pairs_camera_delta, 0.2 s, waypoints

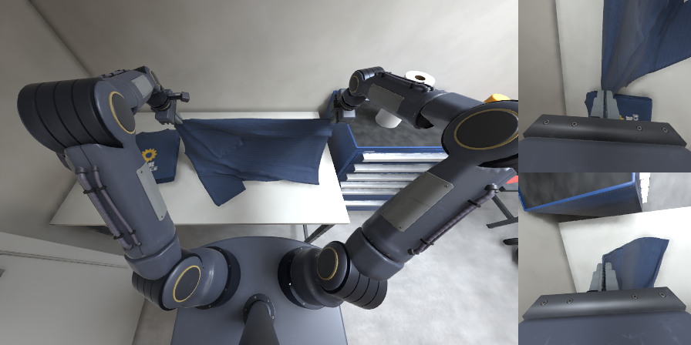R 301 -217 706, 0 17 99, 1 99 -17, 3. L -327 -214 704, 0 17 99, 0 99 -17, 4. Base. Head 0 57. Camera 1588, 0 -54 -84

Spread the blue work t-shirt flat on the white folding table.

R: position x=+0 y=-10 z=+7 rotation rx=+0.9 ry=+0.0 rz=+0.0 grip=-2 | L: position x=+0 y=-10 z=+6 rotation rx=+0.8 ry=-0.4 rz=+0.3 grip=-4 | base forward=+0 left=+0 turn_left=+0.0
